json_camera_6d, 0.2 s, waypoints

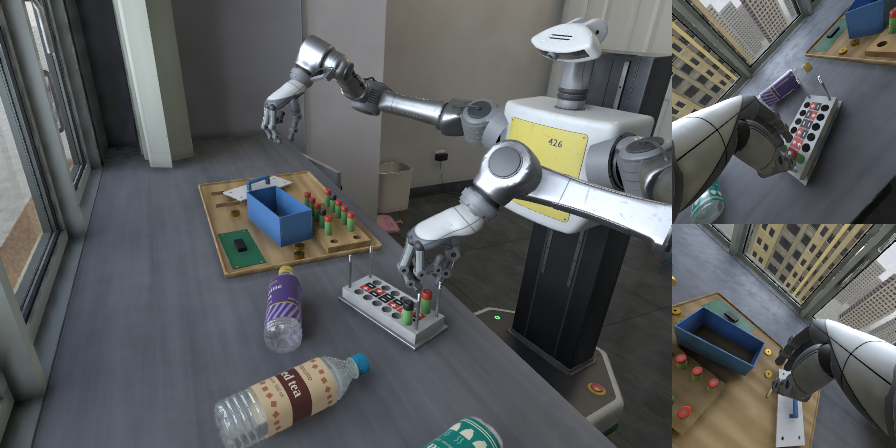R -139 -234 1215, 0 90 43, -88 21 -43, 22, tips 15 31 134, 26 69 135, 7 69 135, -11 43 72. L 160 97 788, -1 91 42, 100 -3 9, 22, tips 15 -31 134, 26 -69 135, 7 -70 136, -11 -44 71. Base. Camera 521, 0 -90 -43
{"right": {"position": [-0.139, -0.234, 1.215], "rotation": [0.477, 0.379, -0.793, -0.879, 0.209, -0.429], "gripper": 0.022, "thumb": [0.015, 0.031, 0.134], "index": [0.026, 0.069, 0.135], "middle": [0.007, 0.069, 0.135], "ring": [-0.011, 0.043, 0.072]}, "left": {"position": [0.160, 0.097, 0.788], "rotation": [-0.096, -0.414, 0.905, 0.995, -0.033, 0.091], "gripper": 0.022, "thumb": [0.015, -0.031, 0.134], "index": [0.026, -0.069, 0.135], "middle": [0.007, -0.070, 0.136], "ring": [-0.011, -0.044, 0.071]}, "base": [0.000, 0.000, 0.000]}

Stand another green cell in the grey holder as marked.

{"right": {"position": [-0.139, -0.234, 1.215], "rotation": [0.477, 0.379, -0.793, -0.879, 0.209, -0.429], "gripper": 0.022, "thumb": [0.015, 0.031, 0.134], "index": [0.026, 0.069, 0.136], "middle": [0.007, 0.070, 0.135], "ring": [-0.011, 0.043, 0.072]}, "left": {"position": [0.150, 0.061, 0.802], "rotation": [-0.122, -0.412, 0.903, 0.992, -0.045, 0.114], "gripper": 0.022, "thumb": [0.016, -0.032, 0.134], "index": [0.026, -0.069, 0.135], "middle": [0.007, -0.071, 0.136], "ring": [-0.011, -0.044, 0.071]}, "base": [0.000, 0.000, 0.000]}
